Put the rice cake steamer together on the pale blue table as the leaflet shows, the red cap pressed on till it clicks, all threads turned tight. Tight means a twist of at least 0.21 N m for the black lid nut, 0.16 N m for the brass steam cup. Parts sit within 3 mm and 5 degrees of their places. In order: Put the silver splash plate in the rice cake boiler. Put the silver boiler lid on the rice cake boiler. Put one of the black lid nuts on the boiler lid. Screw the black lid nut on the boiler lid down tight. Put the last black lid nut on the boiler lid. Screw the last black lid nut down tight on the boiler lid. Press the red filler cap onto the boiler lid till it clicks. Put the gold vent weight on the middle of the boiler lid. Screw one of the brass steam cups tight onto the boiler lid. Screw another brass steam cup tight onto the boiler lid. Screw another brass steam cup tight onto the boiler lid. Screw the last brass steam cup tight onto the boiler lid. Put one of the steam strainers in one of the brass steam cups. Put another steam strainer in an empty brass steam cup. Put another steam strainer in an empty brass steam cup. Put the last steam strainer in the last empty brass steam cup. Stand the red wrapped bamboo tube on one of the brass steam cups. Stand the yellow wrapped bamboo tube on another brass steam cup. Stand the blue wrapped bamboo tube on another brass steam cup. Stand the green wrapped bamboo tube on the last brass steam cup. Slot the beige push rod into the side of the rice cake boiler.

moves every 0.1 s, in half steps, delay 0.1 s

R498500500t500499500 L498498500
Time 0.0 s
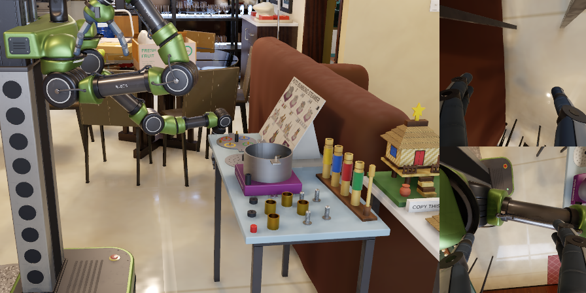C520 R410565637500600500600500510126t500425645i512574647m488574647e469583632 L511727826543588521411545495126t500575645i512426647m488426647e424665781

hold
hold
hold
hold
hold
hold
Rt500499499
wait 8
Rt500498499
hold
Lt500499500i500501500m500501500
L497490510497492495500t500491500i500509500m500509500
L496478524491482491500t500488500i500512500m500512500
L494458540484464484500t500489500i500511500m500511500
R496498499 L495438550477444476500t500489500i500511500m500511500
L497418550472426470500t500489500i500511500m500511500
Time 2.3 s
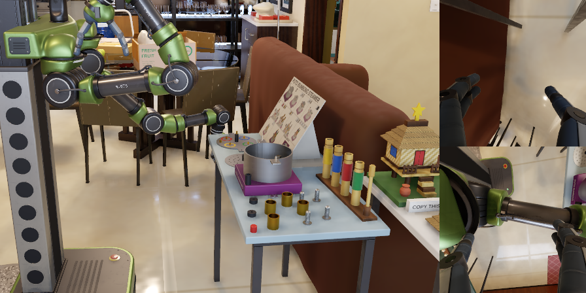C520 R410565637500600500600500510126t500425645i512574647m488574647e469583632 L511722832546586522417550476103t500561646i512440647m488440647e422665785

L500402542471414465500t500489500i500511500m500511500
L504388529473408464500t500489500i500511500m500511500
L510378516475404466500t500489500i500511500m500511500
L516370500480404471500t500489500i500511500m500511500
L524364489483406477500t500489500i500511500m500511500
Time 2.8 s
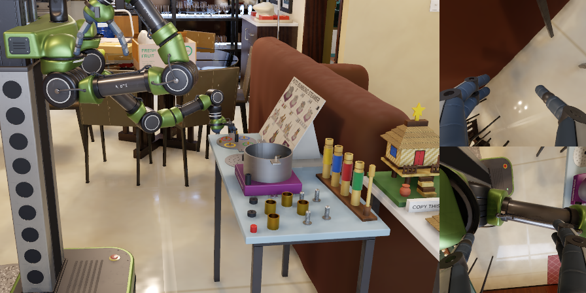C520 R409564637500600500600500510126t500425645i512574647m488574647e469582632 L513699838547580538465556425069t500544646i512457647m488457647e420665788

Rt500497500 L532362474486412484500t500489500i500512500m500512500
L540362463487418490500t500488500i500512500m500512500
Rt500497499 L546366446490426497500t500492498i500506499m500506499
L551372429492436501500t500497500i500503500m500503500
L556382407495446503500t500493499i500506499m500506499
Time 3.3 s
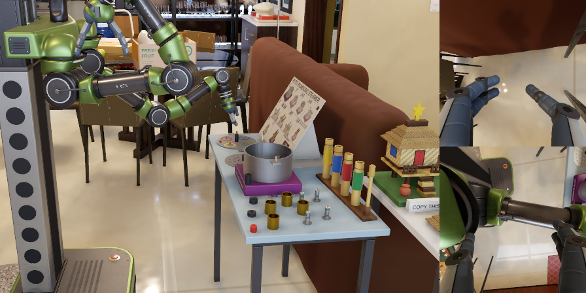C520 R410564637500600500600500510126t500425647i512574647m488574647e469582632 L520674832527581552512551415042t500530645i512470647m488470647e429658786

Rt500497498 L559394389497454506500t500486496i500511497m500511497
L558414369499460508500t500496499i500503499m500503499
Rt500496498 L552434352499468510500t500505501i500497501m500497501
Rt500496498 L546456339496476512500
L537476334494482511500
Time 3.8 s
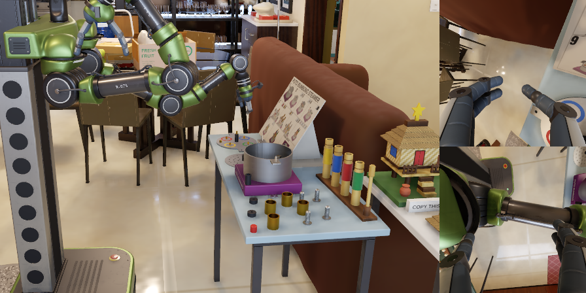C520 R410564637500600500600500510126t500426646i512574647m488574647e469582632 L531655806506583556535551421034t500525645i512474646m488474646e445642775

L527494334492490511500
Rt500496497 L516506339492494511500
L509516344491500509500
L502522349487504508500
Rt500495498 L495528354483508508500
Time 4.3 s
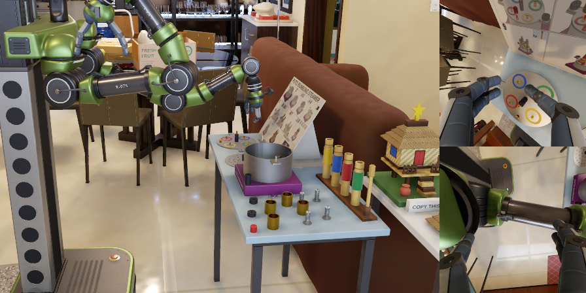C520 R410565637500600500600500510126t500426645i512574647m488574647e469582632 L536656769495586551535549420038t500528645i512473647m488473647e452633755

L489530359477510505500
L484532364469514504500
L481532366464516501500
L477532367456516499500
L473530369448516498500
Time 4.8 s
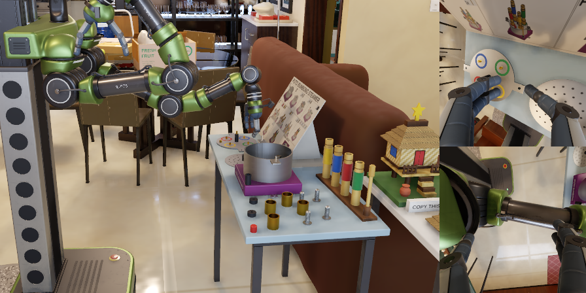C520 R410565637500600500600500510126t500425645i512574647m488574647e469582632 L533663740497595532526532409039t500528645i512473647m488473647e450636747

L472524373450518499500
L472518379458520500500
Rt500495499 L477514397472520500500
L481512422484518500500
L487510452
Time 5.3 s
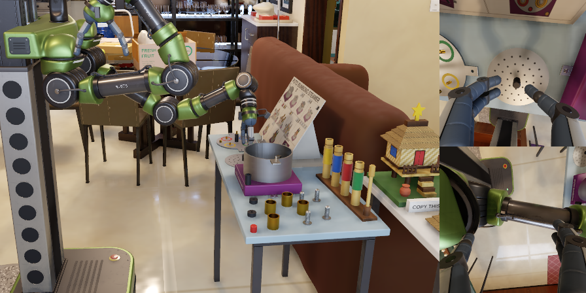C520 R410564637500600500600500510126t500425646i512574647m488574647e469582632 L528667717499600507514507401039t500529645i512473647m488473647e447642743

hold
Rt500494497
L498498500500502500500
hold
hold
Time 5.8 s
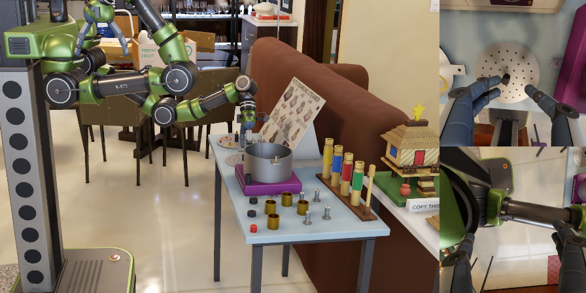C520 R410564637500600500600500510126t500425646i512574647m488574647e469582632 L527668712500600506510506401039t500529645i512473647m488473647e446642741

Rt500494497 L494506513t500496500i500505500m500505500
L489516523
Rt500494496 L488532525t500496500i500505500m500505500
L491544517t500496500i500505500m500505500
L495548509t500496500i500505500m500505500
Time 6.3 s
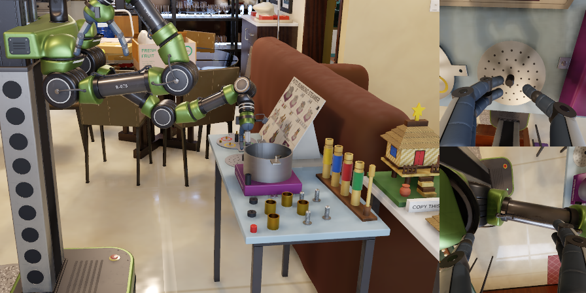C520 R410564637500600500600500510126t500425645i512574647m488574647e469582632 L526672715500600506510506401028t500524645i512478647m488478647e444646743

L495546503t500496500i500505500m500505500
Rt500494497 L498530502t500496500i500505500m500505500
Lt500496500i500505500m500505500
Lt500496500i500505500m500505500
Rt500494498 Lt500496500i500505500m500505500
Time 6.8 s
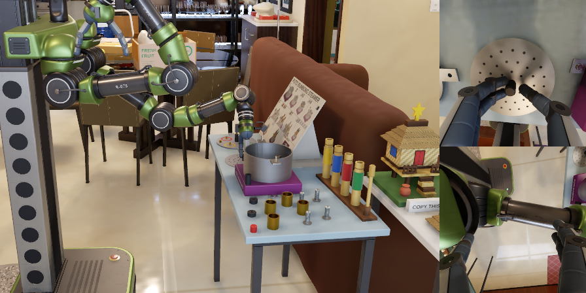C520 R410565637500600500600500510126t500425645i512574647m488574647e469582632 L526679715500600506510506401015t500518645i512486647m488485647e443648743

Lt500496500i500505500m500505500
Lt500496500i500505500m500505500
Lt500499499i500502499m500502499
Lt500495498i500504498m500504498
Lt500491496i500507496m500507496
Lt500490496i500507497m500508497
Lt500490496i500507497
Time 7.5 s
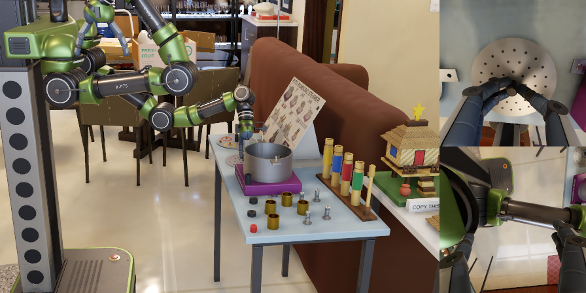C520 R410564637500600500600500510126t500425645i512574647m488574647e469582632 L526679715500600506510506401008t500514645i512489646m488489646e443648743

hold
R503504496497500508500t500507500i500492500m500492500 L498490502
R516510486493500519500t500512500i500488500m500488500 L498478502
R539524469484498538500t500512500i500489499m500489499 L498468502
R562542451475494557500t500511499i500490499m500490499 L498464502
R580562435464490578500t500511500i500489500m500489500 L498470502
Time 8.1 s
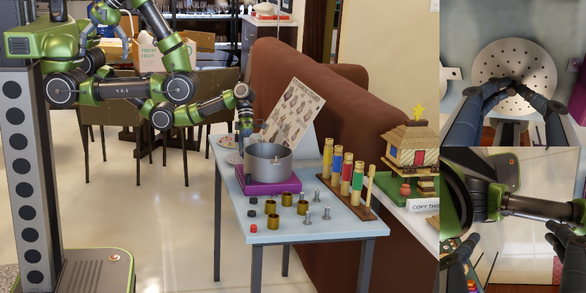C520 R415568632482598493598519510104t500438645i512560646m488560647e470597634 L526675716500600506510506401007t500514645i512489646m488489646e443647743

R591580420456484595500t500512500i500488500m500488500
R590590410448476606500t500513500i500488500m500488500
R586596399443468609500t500512500i500488500m500488500
R581594393441458611500t500512500i500488500m500488500
R580588386441450611500t500512500i500488500m500488500
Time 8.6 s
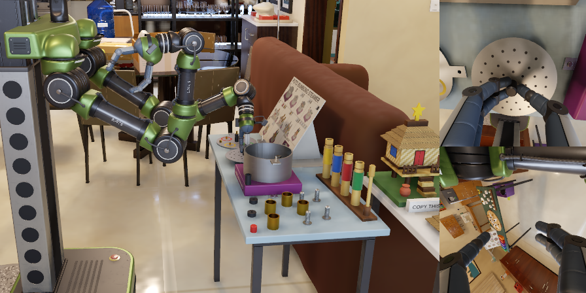C520 R430583614430560461563577506071t500455645i512544647m488544647e459640639 L526673716500600506510506401007t500514645i512489646m488489646e444646743

R582582381445440611500t500506500i500496500m500496500
R591576378451432610500t500502500i500498500m500498500
R598576381462424608500t500504500i500497500m500497500
R608576387473420603500t500514497i500489498m500489498
R612584399483416599500t500503500i500498500m500498500
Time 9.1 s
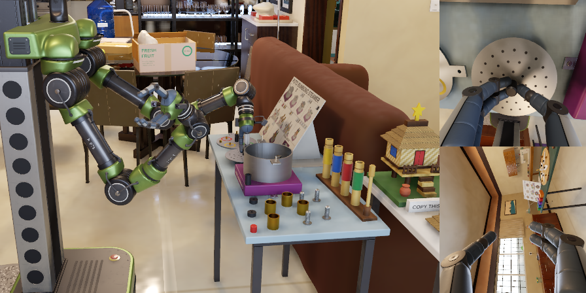C520 R451599586447476419483597483048t500468645i512533646m488533646e411683640 L526673716500600506510506401007t500514645i512489646m488489646e444646743

R616592414494414596500i500500501m500500501
R615604432504414594500i500503501m500503501
R611616450513416591500
R594614469518426582500t500499500
R565596487517444563500t500499500
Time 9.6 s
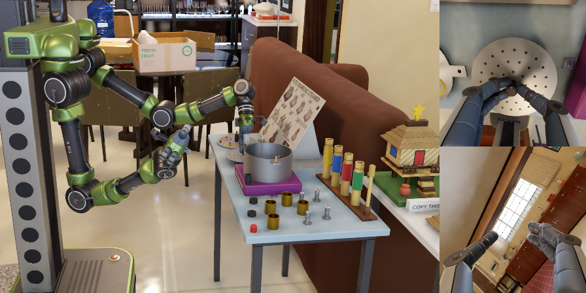C520 R476621571522468408442572462049t500467645i512533647m488533647e382689644 L526673716500600506510506401007t500514645i512489646m488489646e444646743

R540572500513460546500
R528556504511470534500
R522550503511474532500
R520550503512476530500
R519568509516472539500
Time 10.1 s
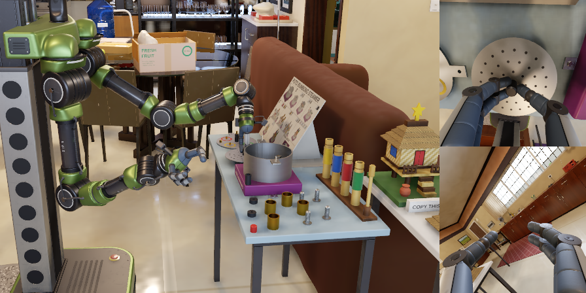C520 R484635571550487414434558453050t500466645i512533647m488533647e376689647 L526673716500600506510506401007t500514645i512489646m488489646e444646743

R519604521524462554500
R511638534532454569500
R496654544537452578500
R480656554541456579500
R465656561541460579500
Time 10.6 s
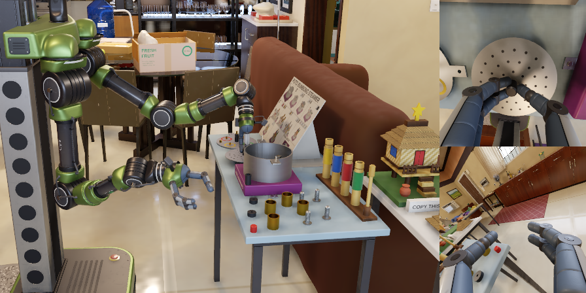C520 R487663578569532435427538442050t500466645i512533647m488533647e372689649 L526673716500600506510506401007t500514645i512489646m488489646e444646743

R450650567541464577500
R439644572541468577500
R430636577541470575500
R425630584541472575500
R422624590542474573500
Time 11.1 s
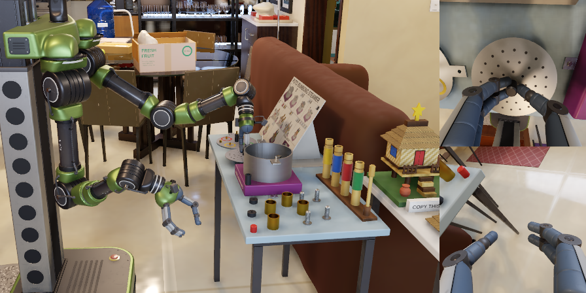C520 R475694594550580466428517433050t500466645i512533647m488533647e373689649 L526673716500600506510506401007t500514645i512489646m488489646e444646743

R419618595540476573500
R423606594536478568500
R430590589531480561500
R442570574525484550500
R457550556519488537500
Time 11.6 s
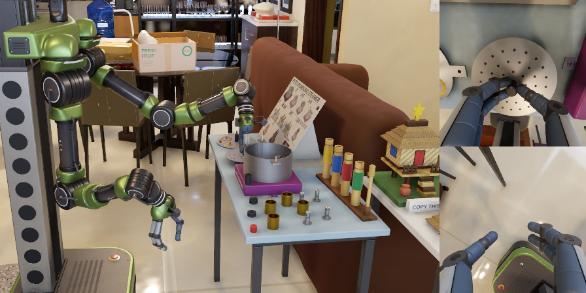C520 R459716613510599494434502425050t500466645i512533647m488533647e373689648 L526673716500600506510506401007t500514645i512489646m488489646e444646743

R472530536513492524500
R485514520
hold
hold
hold
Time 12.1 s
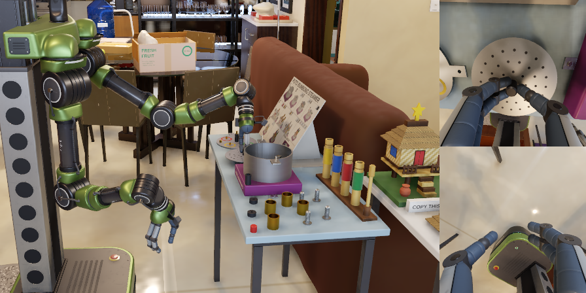C520 R455721618500600500437500423050t500466645i512533647m488533647e374689648 L526673716500600506510506401007t500514645i512489646m488489646e444646743

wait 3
L496496501
hold
Lt500491497m500508497
hold
hold
R498494502 L498494502
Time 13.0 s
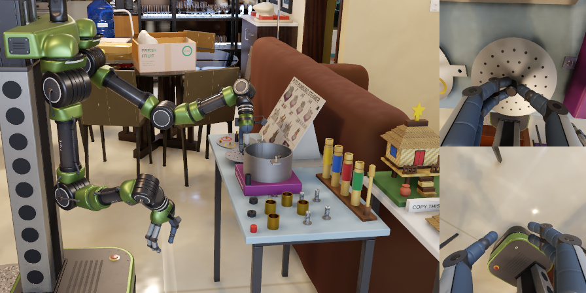C520 R455720618500600500437500423050t500466645i512533647m488533647e374689648 L525673716500600506510506401007t500514645i512489646m488489646e444646743

R498488502e502490498 L498488502e502488500
R498478502e502480498 L498476502e502476500
R500466500e502464498 L498464502e502462500
R500454500e502454498 L498452500e502450500
R498442500e504448499 L498440500e504442501
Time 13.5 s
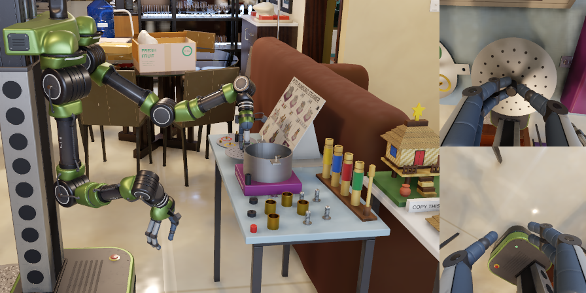C520 R455717618500600500437500423050t500466645i512533647m488533647e374687648 L525669716500600506510506401007t500514645i512489646m488489646e444643743

R498434502e505446497 L498434500e504440501
R498434502e505446497 L498434502e504440501
R498438502e505446497 L498438502e504442501
R498442502e502446498 L498442502e502444500
R498446502e502446498 L498446502e502444502
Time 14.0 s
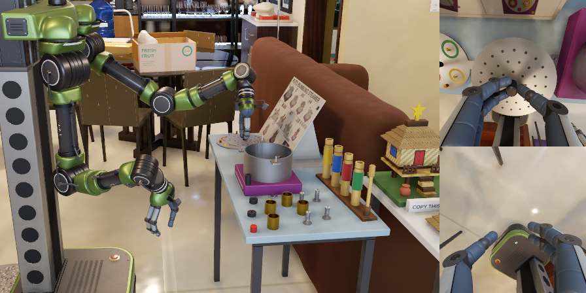C520 R455704618500600500437500423050t500466645i512533647m488533647e374675648 L525656716500600506510506401007t500514645i512489646m488489646e444632743

R498446500e502446498 L498446502e502444500
R498444500e502446498 L498444502e502444500
R498446500e502446498 L498444502e502444500
R500444502e502446498 L498444502e502444500
R500446502e502446498 L498446502e502444500
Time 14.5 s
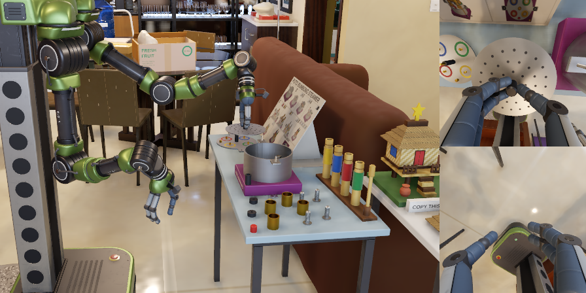C520 R455691618500600500437500423050t500466645i512533647m488533647e374662648 L525643716500600506510506401007t500514645i512489646m488489646e444618743

R498446502e502446498 L498446502e502444500
R498446502e502446498 L498444502e502444500
R498446502e502446498 L498444502e502444500
R498446502e502446498 L498444502e502444500
R498444500e502446498 L496444499e502444500
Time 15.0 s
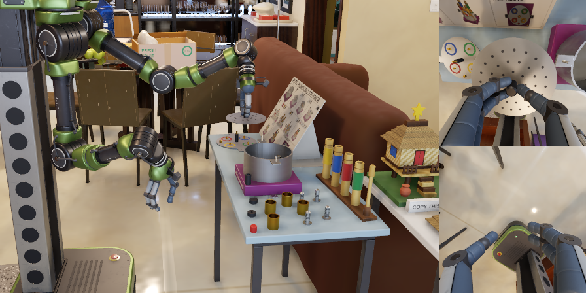C520 R455681618500600500437500423050t500466645i512533647m488533647e374653648 L526633716500600506510506401007t500514645i512489646m488489646e444609743

R498444500e502446498 L496444499e502444500
R498444500e502446498 L496444501e502444500
R498446502e502446498 L498446502e502444502
R498448502e500446500 L498448502e502444502
R498456502e500446500 L498454502e500446502
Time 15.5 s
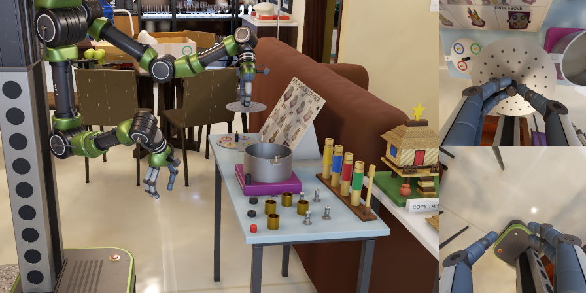C520 R455669618500600500437500423050t500466645i512533647m488533647e374640648 L525621716500600506510506401007t500514645i512489646m488489646e444596743

R498466502e498454500 L498464502e500456502
R498478502e500470500 L498478502e500472502
hold
hold
hold
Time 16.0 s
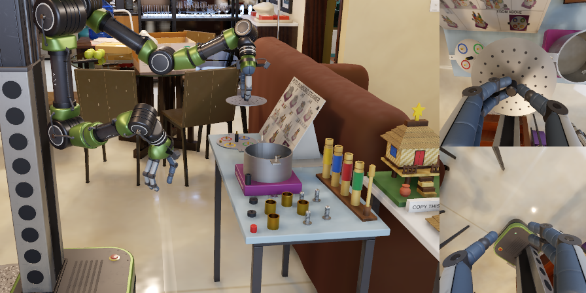C520 R455665618500600500437500423050t500466645i512533647m488533647e373634648 L525617716499600506510506401007t500514645i512489646m488489646e444591743

hold
R498492500e502494498 L498490502e502490500
R498482500e502484498 L496480501e502480500
R498470502e502472498 L498468502e502468500
R498456502e502460498 L498456502e502456500
R498446502e504452499 L498444502e504446501
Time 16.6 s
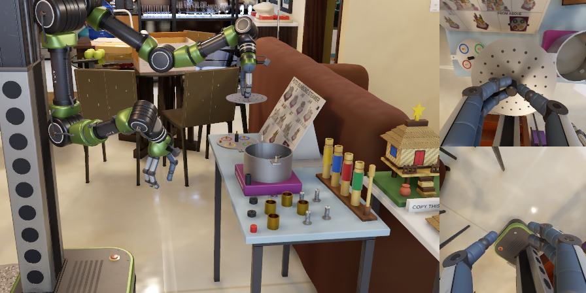C520 R455661618500600500437500423050t500466645i512533647m488533647e374630648 L526613716500600506510506401007t500514645i512489646m488489646e444587743

R498434502e507448497 L496434501e504440501
R498434502e507446497 L496432501e504440501
R498438502e505446497 L496438501e504440501
R498444502e504446499 L498442502e502442500
R498444502e504446499 L498444502e502442500
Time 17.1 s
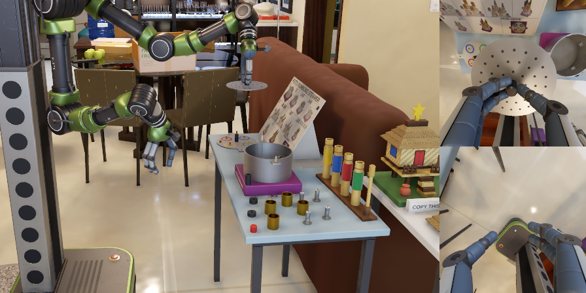C520 R455649618500600500436500423050t500466645i512533647m488533647e374621648 L525601716500600506510506401007t500514645i512489646m488489646e444577743

R498446500e502446498 L498446502e502444500
R498444500e502446498 L498444502e502442500
R498444502e502446498 L498444502e502442500
R498446502e502446498 L496444501e502442500
R498444502e502446498 L496444501e502442500
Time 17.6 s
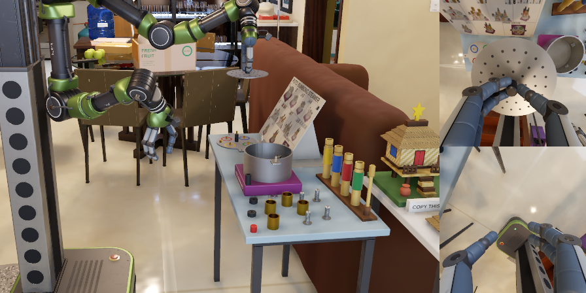C520 R455638618500600500437500423050t500466645i512533647m488533647e374610648 L526590716500600506510506401007t500514645i512489646m488489646e444566743

R498444502e502446498 L496442501e502442500
R498446502e502446498 L498444502e502442500
R498446502e502446498 L498444502e502442500
R498444502e502446498 L498444502e502442500
R498444502e502446498 L498444502e502442500
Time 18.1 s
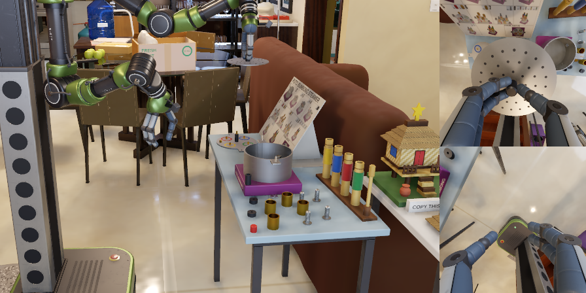C520 R455627618500600500437500423050t500466645i512533647m488533647e374598648 L526579716500600506510506401007t500514645i512489646m488489646e444555743

R498444502e502446498 L496444501e502442500
R498444502e502446498 L496444501e502442500
R498444502e502446498 L496444501e502442500
R498446500e502446498 L498444502e502442500
R498452500e500446500 L498450502e502444502
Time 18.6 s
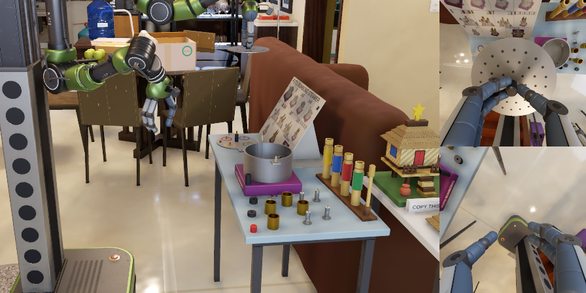C520 R455614618500600500437500423050t500466645i512533647m488533647e374585648 L525567716500600506510506401007t500514645i512489646m488489646e444541743

R498462500e500450500 L498460502e500450502
R496474501e500464500 L496474501e500466502
hold
hold
hold
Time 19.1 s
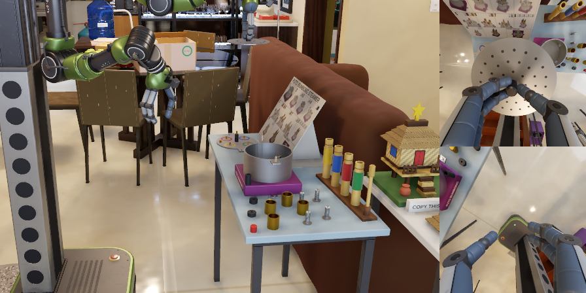C520 R455610618500600500437500423050t500466645i512533647m488533647e373578648 L525562716499600506510506401007t500514645i512489646m488489646e444535743

hold
B503498500
R498496502 B508492500
B515485500
B522479500
B529474500
